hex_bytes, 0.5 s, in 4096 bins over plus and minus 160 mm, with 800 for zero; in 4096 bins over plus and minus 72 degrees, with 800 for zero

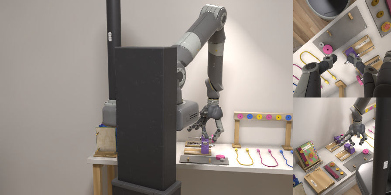R 336 510 1733, -4 100 1, -66 -4 75, 28, tips 0 -27 176, 30 125 157, 0 24 178, -30 125 157. Base. Camera 621, 0 17 99, 100 1 0

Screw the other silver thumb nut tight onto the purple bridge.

8F23F99DC8357E8495D15800800800800800800800800800800800800800800800
